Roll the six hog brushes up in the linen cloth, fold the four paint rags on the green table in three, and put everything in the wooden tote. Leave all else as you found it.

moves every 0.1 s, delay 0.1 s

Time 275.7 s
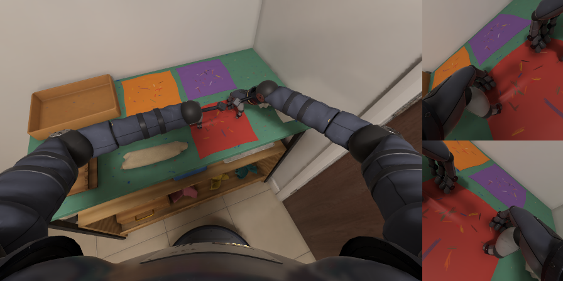C558 R523653382489599498453496588039t514519625i521573626m504573625r488574622l473578610e590589301 L485653368509599505520503402039t514481624i521427625m504426626r488426622l472423609e416595301 E500558

R500502497t501505500i500494500m500495500r500494500l500496500 L502501497t501496500i500505500m500506499r500505500l500504500
R500502497t501506500i500494500m500495500r500494500 L502501497t501497500i500505500m500506499r500505500l500504500
R500502497t501506500i500494500m500495500r500494500l500496500 L501501497t500497500i500505500m500506499r500505500l500505500
R500502497t501506500i500494500m500495500r500494500l500496500 L501501498t501497500i500505500m500505500r500505500l500505500
R500502497t502507500i500494500m500495500r500494500l500496500 L501501498t500497500i500505500m500504500r500505500l500505500
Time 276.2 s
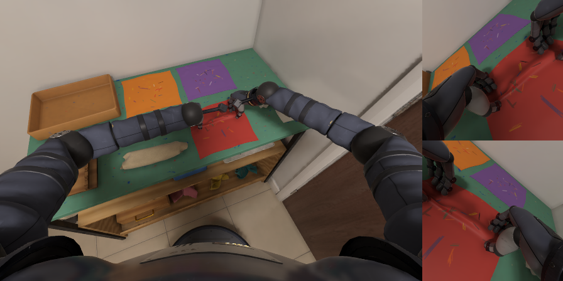C558 R523653380489599498453496588025t513525625i521564626m504566625r488565622l473573610e591589301 L486653367509599505520503402026t515475624i521434625m504434625r488434622l472429609e415595301 E500558

R501502497t502507500i500494500m500495500r500494500l500495500 L502501498i500505500m500505500r500505500l500505500
R501502497t502507500i500494500m500495500r500494500l500495500 L502501497t500497501i500505500m500505500r500505500l500505500
R500502497t502507500i500494500m500495500r500494500l500494500 L502501497t501497501i500506500m500505500r500505500l500506500
R499502497t502508500i500493500m500495500r500494500l500494500 L501501497t501496501i500506500m500506500r500505500l500506500
R500502497t502508500i500493499m500494500r500494500l500494500 L501501497t500494500i500506500m500506500r500505500l500506500
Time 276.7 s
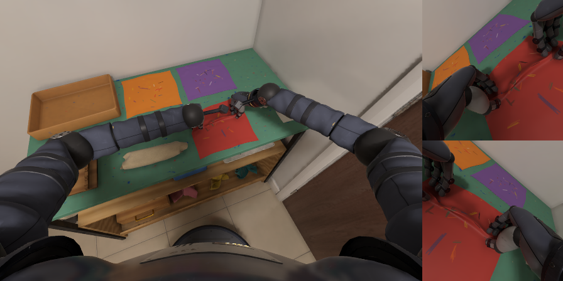C558 R524653379489599498453496588010t513532625i521555626m504558626r488555622l472565610e593589300 L486653365509599506521504402016t515471625i521442626m504438626r488441622l472437609e416596301 E500558

Rt502508499i500493498m500494500r500494499l500494500 Lt500493500i500506500m500502499r500505500l500506500
Rt501509499m500494499r500495499l500494500 L500502498t500493499i500506499r500505500l500506500
R501502499t501509499m500493499l500494500 Lt500493500i500506499r500505500l501506500
Rt501506498i499498499m500498498l500491500 Lt500493499r500505500l501506500
Rt501510497i499495499m500496498 Li500504499r500505500
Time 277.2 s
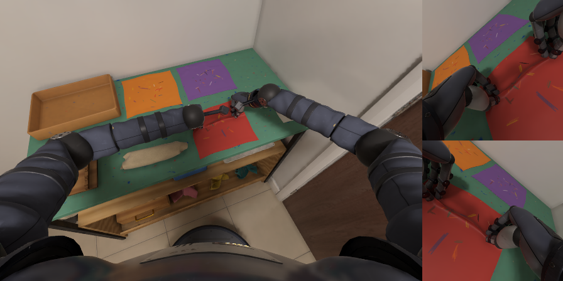C558 R523652378489599499453496588000t514538626i522550626m504553627r488547621l472556610e593590299 L487653364509599506520504402005t515465625i521450626m504439626r488449622l472447610e415596301 E500558

Rt502515494i499492497m500495497 Lt500495499i500502500r500502500l500501500
Rt502516495i499491497m500494498 Lt501491497i499504498m500502499
Lt501486496i499507498m500503499
Lt501484495i499508497m500503499
Ll500501500
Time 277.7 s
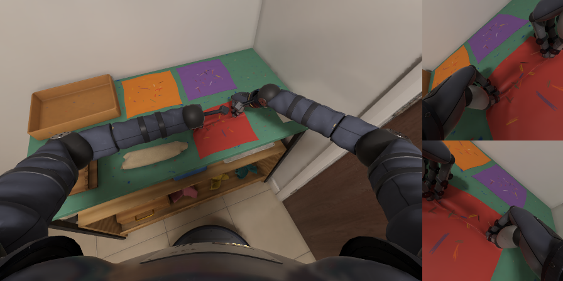C558 R523652378489599499453496588000t514542625i521547625m504552626r488547621l472549610e593590299 L487653364509599505520503402002t515463625i521451625m504441625r488452622l472450610e415596301 E500558

Rt503513495
Lm500502499r500501500
hold
Li499508497
R501500500 L500500501
R501497499 L500498500
R501495499 L500495499
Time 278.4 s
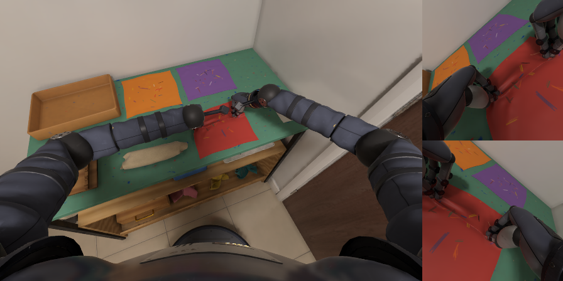C558 R524653378489599498453496588000t513544624i521548625m504550626r488547621l472549610e593590299 L487652364509599505521503402000t513456624i522452625m504444624r488452622l472450610e415596301 E500558

R500493499 L500493499
R500492498i499493497 L500492498
R500492497501500500500 L500492498501500501500
R501493497502500500500 L501493498502500501500
R501495498 L501495498
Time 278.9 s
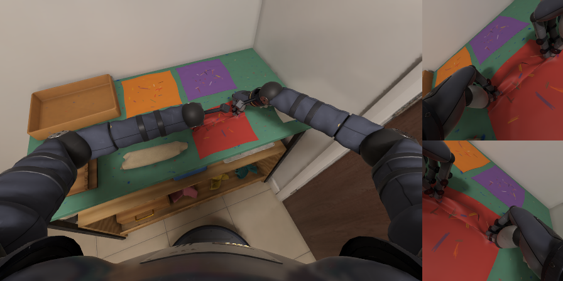C558 R524649377489599499453496588000t513544624i521549625m504550626r488547621l472549610e595589298 L487649363509599506521504402000t512456623i522452625m504444624r488453622l472450610e415595301 E500558

R501496498501500501500 L500497498501500500500
R501497499t503506499i499498499m501499499r500504500l500504500 L501497499501500500500
R500499499501500500500 L501498499
Rt503504499i500499499
Rt502502499i500498499m500499499
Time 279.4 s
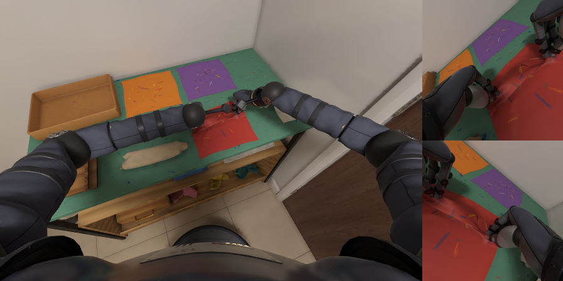C558 R525647376488599501453494588000t513543624i521550625m504551626r488549621l472550610e597588297 L488647363508599508520506402000t512456623i522452625m504444624r488453622l472450610e415595301 E500558

Ri500499499
Ri500498499
Rt502504498m500498499
R500498499 L500498499501500500500
R501495497501500501500t502503499e505496499 L501495497502500501500
R502492495502500501500i500498500 L502493494502500501500
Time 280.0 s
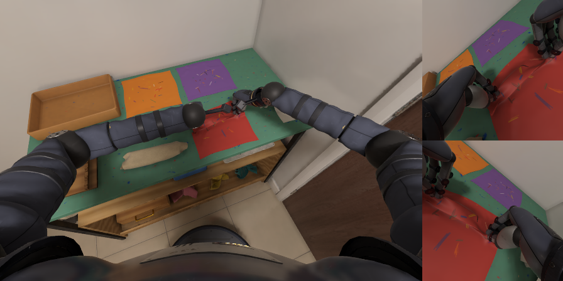C558 R524647375488599502453493588000t513544623i522551625m504551625r488551621l472553610e597588297 L488646362508599509520507402000t512456623i522452625m504444624r488453622l472450610e414595301 E500558

R503490492503500501500 L503491492503500501500
R503489491504500501500t501503499 L503490491504500501500
R503490490505500502500 L503489490505500502500e500497502
R503491490505500502500 L503490490505500502500
R504491490506500502500 L504491490505500502500
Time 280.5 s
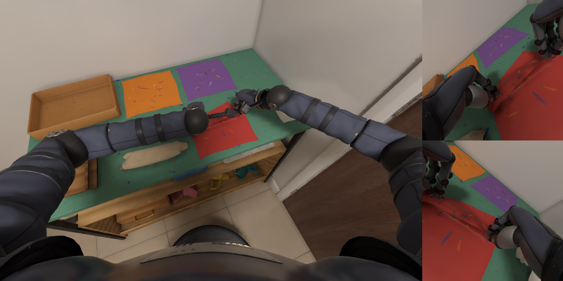C558 R526641371486599509454485587000t513543624i522551626m504551625r488551621l472553610e603587293 L489641358505599516520515403000t512456623i522452625m504444624r488453622l472450610e414594301 E500558

R504493490506500502500 L504493490505500502500
R503494491505500502500 L504494491506500502500
R502495493504500502500 L503495493505500502500
R502496494504500502500 L502496494504500502500
R502498496503500501500 L501498496
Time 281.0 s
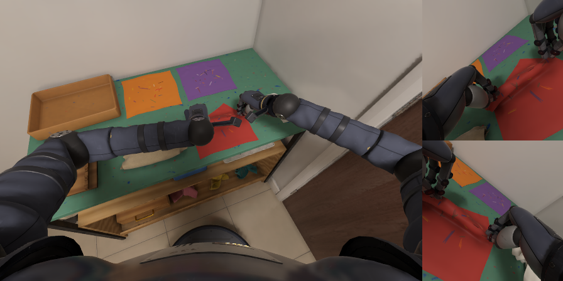C558 R527638367482597519455475585000t513543624i522551626m504551625r488551621l472553610e609589287 L491637354502597526520525405000t512456623i522452625m504444624r488453622l472450610e415595301 E500558

R501499498 L501500498501500500500
L500500499
hold
hold
R498499504499499499500t501503499 L498500504499500500500
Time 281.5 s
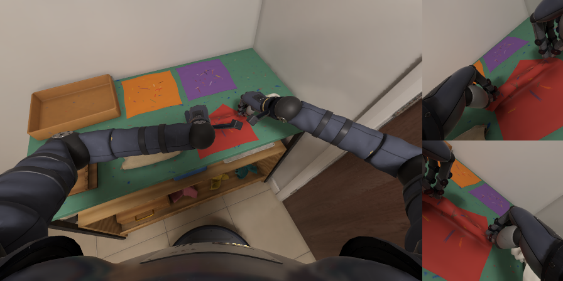C558 R528637366482596521455473585000t513543624i522551626m504551625r488551621l472553610e610589285 L491637353501596528519527406000t512456623i522452625m504444624r488453622l472450610e415596300 E500558

R497499508498499498500t501497500i500504500m500503500r500505501l500505500 L497501509498500499500
R496500512497499498500t501487501i501515502m500511501r500511501l500510500 L495502512496500499500
R496500514496498497500t501480500i501518500m500516501r500515501l499516500 L494503514495500499500
R496500515496498497500i500515500m500511499r500510499l500511500 L494503515495500498500
R496499514496498497500t500490500i499508499m500509500r500508499l501508500 L494504515496500498500e497494503
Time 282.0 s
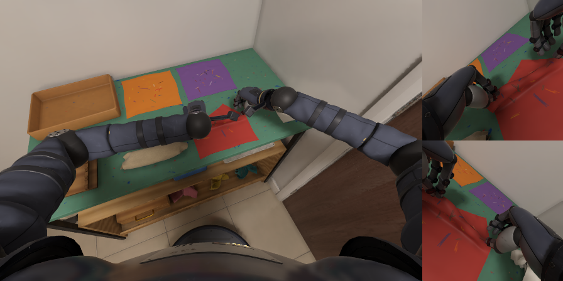C558 R526637372485598515451479585020t514529624i523565626m504563626r488563622l471565610e606587290 L489638358503598522520521404000t512456623i522452625m504444624r488453622l472450610e415594301 E500558

R495500513496498496500t500497500r500505500l501505499 L494505514496500498500e497494503
R495500514497498496500m500504500 L494506514495500498500
R495501513497498496500r500502500 L494507514495500498500
R495502512497498497500t501501500i499499499l500501500 L495508513496500499500
R496503511497498497500e487493513 L495509512497500499500
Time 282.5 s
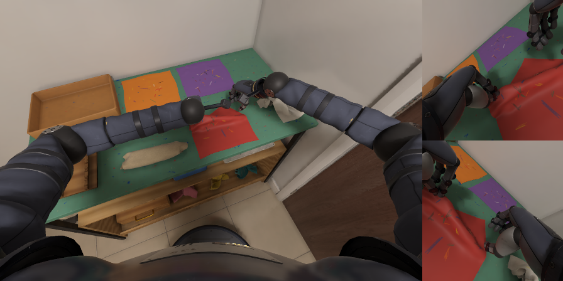C558 R524638379491599508447489584031t514523624i522570626m504569625r488569622l472572609e599584299 L486642366506599513521511403000t512456623i522452625m504444624r488453622l472450610e413592302 E500558

R497503511497498496500 L495509512497500498500
R496504509498497496500 L495510510497500498500
R496505507498497497500 L497511508497500499500
R498506505499498498500 L498511505
R499507503499499498500 L498510503499500500500
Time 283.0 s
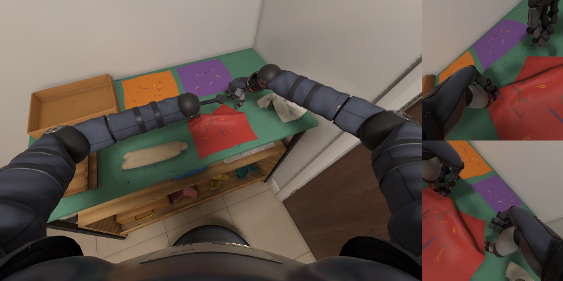C558 R522640384497600502442496582030t515524624i521569625m504570625r488569621l472572609e592581304 L484647371509599507521505402000t512456623i522453625m504444624r488453622l472450610e415592302 E500558

R499507502 L499509502499500500500
R499506502500499499500 L499507501
hold
R500501500
hold
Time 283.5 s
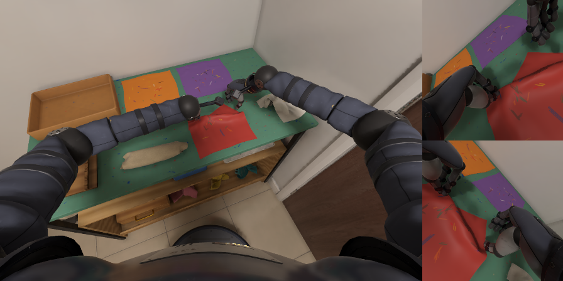C558 R522643385499600502441498581030t515524624i521569625m504570625r488569621l472572609e589582306 L483651372509599506521504402000t512456623i522453625m504444624r488453622l472450610e415594302 E500558

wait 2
R499500501 L500496498
R498500502 L500492496502500500500
R496500503500501500500 L500489493503500501500e494496500
R495500503 L500488491503500501500e494495500
R494500503500501500500 L501488490504500501500e495497499
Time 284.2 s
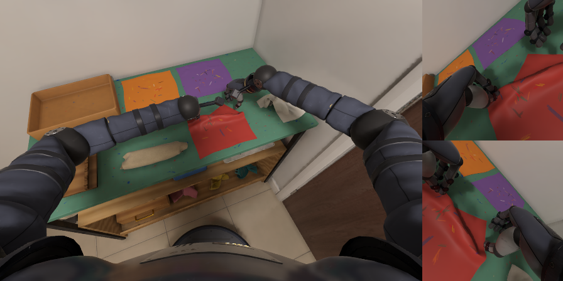C558 R521643385499600502441498581030t515524624i521569625m504570625r488569621l472572609e588582306 L483649371508599508521506402000t512456623i522453625m504444624r488453622l472450610e414593302 E500558

R494501503 L502488489505500502500
R494501502500501500500 L502488488505500502500
R494501502500502500500 L503489487504501501500
R493502502500502500500 L504490487504502501500
R493503501500502500500 L504491487504502502500
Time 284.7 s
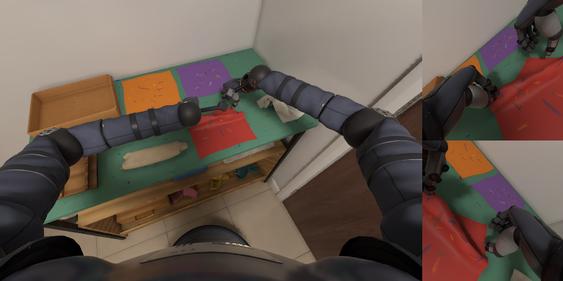C558 R517644387499600501444498583030t515524624i521569625m504570625r488569621l472572609e584583307 L484641365506598517520515403000t512456623i522453625m504444624r488453622l472450610e411592301 E500558

R493504500 L504492486504502501500
R494504500500501500500 L504493486504502501500
R495505500 L503495488504501501500
R496506500 L503497489503500500500
R497507500 L502499491502500499500
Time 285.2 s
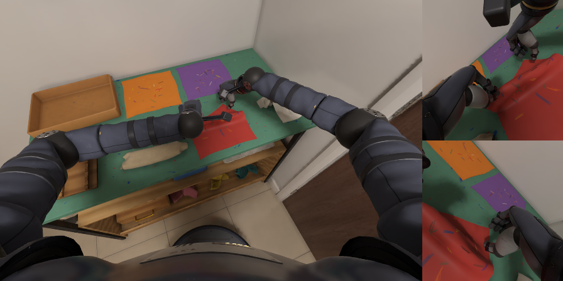C558 R514646387499600501446499584030t515524624i521569625m504570625r488569621l472572609e581584308 L486637358504597524516523404000t512456623i522453625m504444624r488453622l472450610e410593299 E500558

R497506500 L502499493502500499500e499500500
R499504500 L501500496
hold
hold
R500500500
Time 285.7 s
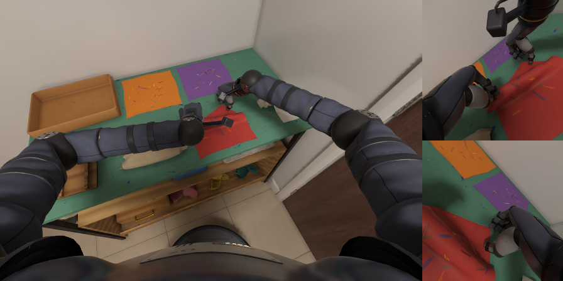C558 R513649387499600501446498584030t515524624i521569625m504570625r488569621l472572609e579585308 L487637355505596527517526405000t512456623i522453625m504444624r488453622l472450610e409594299 E500558

hold
R499500499
R499501499
R498502498
R497503497
R497504497
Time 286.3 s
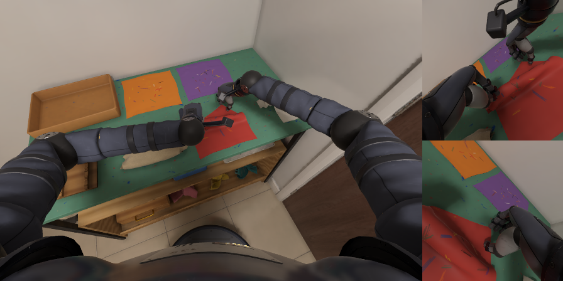C558 R512649387499600501446498584030t515524624i521569625m504570625r488569621l472572609e579585308 L487637355505596527517526405000t512456623i522453625m504444624r488453622l472450610e409594299 E500558

R498505498
R499505499
R499505499
R499504499
R500503500
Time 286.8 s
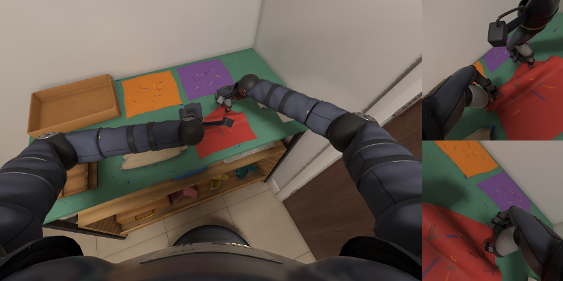C558 R511652386499600501446499584030t515524624i521569625m504570625r488569621l472572609e578587308 L487637355505596527517526405000t512456623i522453625m504444624r488453622l472450610e409594299 E500558

R500502500
hold
hold
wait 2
Rt500504500i500496500m500495500r500496500l500495500
hold
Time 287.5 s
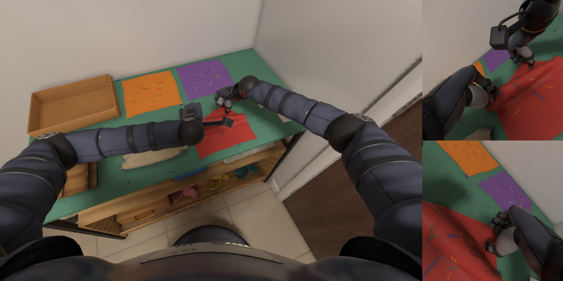C558 R511653386499600501446498584030t515524624i521569625m504570625r488569621l472572609e578587308 L487637355505596527517526405000t512456623i522453625m504444624r488453622l472450610e409594299 E500558

Rr500495500l500495500
Rt500504500i500496500m500495500r500495500l500495500
Rm500495500l500495500
Rt500504500i500496500r500495500l500495500
Rt500504500i500496500m500495500r500495500l500495500
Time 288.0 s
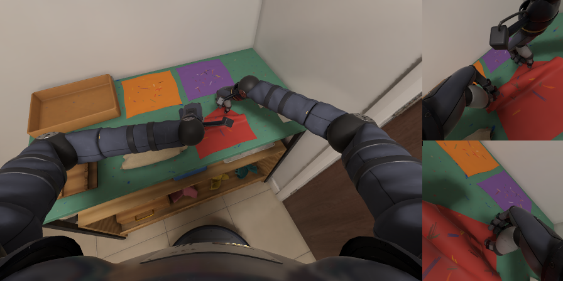C558 R511653386499600501446498584019t515529624i521563625m504562625r488563621l472564609e578587308 L487637355505596527517526405000t512456623i522453625m504444624r488453622l472450610e409594299 E500558

Rt500504500i500496500m500495500l500495500
Rt500504500i500496500m500495500r500495500l500495500
Rt500504500i500496500m500495500r500495500l501495500
Rt500504500i500496500m500495500r500495500l501495500
Rt500504500i500496500m500495500r500495500l500495500
